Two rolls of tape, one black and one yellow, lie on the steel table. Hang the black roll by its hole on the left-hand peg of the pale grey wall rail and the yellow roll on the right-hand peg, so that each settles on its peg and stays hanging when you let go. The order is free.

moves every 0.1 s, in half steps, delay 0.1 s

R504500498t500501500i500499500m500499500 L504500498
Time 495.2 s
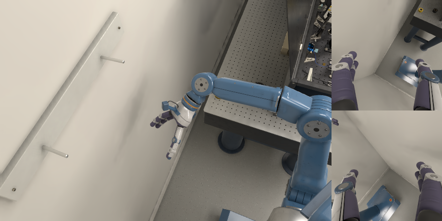C561 R475714339438563453465531588126t500425646i512574647m488574647e589672329 L439706237496580560600501506126t500575645i512426647m488426647e523672176

R505506511501504497500t500512500i500488500m500488500
R506520530502508495500
R508536549503512492500t500510499i500490499m500490499
R509550566502518490500t500507499i500490499m500490499
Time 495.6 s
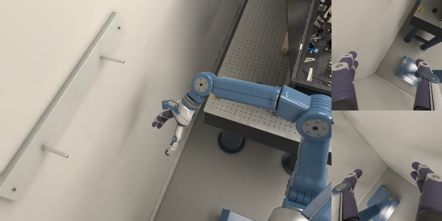C561 R475717343438566456469531590109t500436646i512562647m488562647e589673331 L439706237496579561600501506126t500575645i512426647m488426647e523672176

R514556574503522488500t500506500i500491500m500491500
R522558578505524487500t500506500i500495500m500495500
R530560576508526488500i500499500m500499500
R535560577508526488500t500502501i500494500m500494500
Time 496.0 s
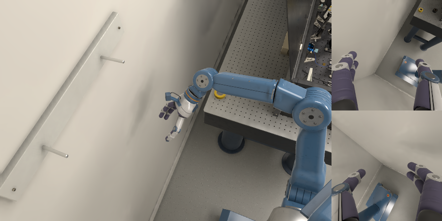C561 R479732362438573470488530595093t500444646i512554647m488554647e592679342 L439706237496580560600500506126t500575645i512426647m488426647e523672176

R538558575508526488500t500501500i500498500m500498500 L507498497
R542560573508528488500i500498500m500498500
R545560574509528490500t500511500i500493500m500493500
R546560572509528490500t500502500i500501500m500501500
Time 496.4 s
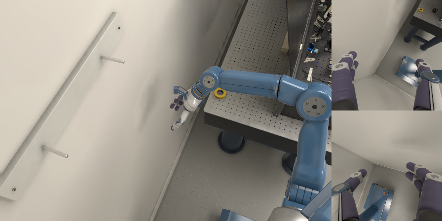C561 R485744376439578483506526596088t500445646i512551647m488551647e597684349 L439706237496580560600500506126t500575645i512426647m488426647e523672176

R550564572511528489500
R552562571511528489500
R553562569509528490500
R555562568509528490500
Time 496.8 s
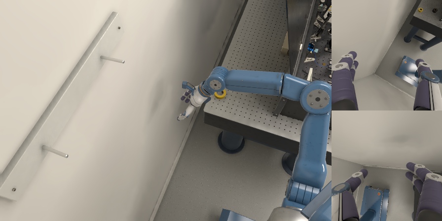C561 R493758392443582500527519595087t500448646i512551647m488551647e604693357 L439706237496580560600500506126t500575645i512426647m488426647e523672176

R558560564509528492500
R562562563509530492500
R563562562509530490500
R563562562509528490500
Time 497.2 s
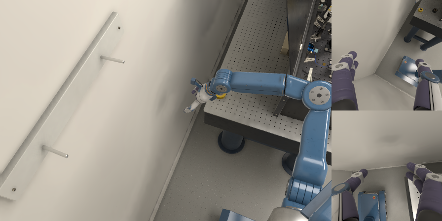C561 R503771408449585516546511588087t500447646i512552647m488552647e610706365 L439706237496580560600500506126t500575645i512426647m488426647e523672176

R565562561511530491500
R570564562511532491500
R573562558511532491500
R578560556514532492500
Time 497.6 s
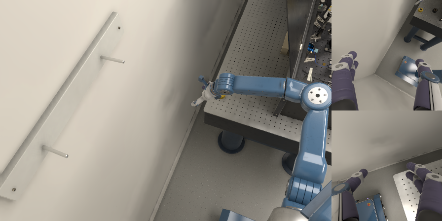C561 R513785422459585532565502576087t500447646i512552647m488552647e615719371 L439706237496580560600500506126t500575645i512426647m488426647e523672176

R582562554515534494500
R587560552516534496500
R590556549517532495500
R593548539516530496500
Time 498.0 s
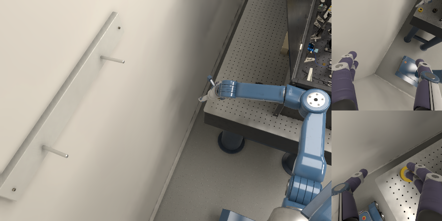C561 R525800435472583549580492559087t500447646i512552647m488552647e619736374 L439706237496580560600500506126t500575645i512426647m488426647e523672176

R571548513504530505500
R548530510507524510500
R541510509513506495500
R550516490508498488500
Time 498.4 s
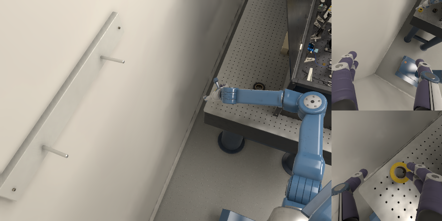C561 R532811441480579558590490544087t500447646i512552647m488552647e619742374 L439706237496580560600501506126t500575645i512426647m488426647e523672176

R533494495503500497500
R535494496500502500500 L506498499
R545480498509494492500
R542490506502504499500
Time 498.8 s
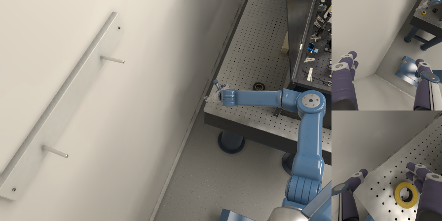C561 R533812441483578560588485545087t500447646i512552647m488552647e618740374 L439706237496580560600501506126t500575645i512426647m488426647e523672176

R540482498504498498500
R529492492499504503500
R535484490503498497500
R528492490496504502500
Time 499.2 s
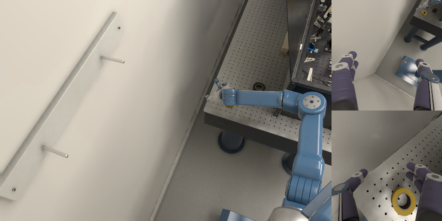C561 R535812443484577561589484544087t500447646i512552647m488552647e619742374 L439706237496580560600501506126t500575645i512426647m488426647e523672176

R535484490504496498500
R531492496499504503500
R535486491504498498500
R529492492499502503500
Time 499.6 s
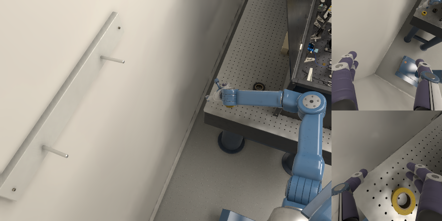C561 R535812443484578561589484543087t500447646i512552647m488552647e619742374 L439706237496580560600501506126t500575645i512426647m488426647e523672176

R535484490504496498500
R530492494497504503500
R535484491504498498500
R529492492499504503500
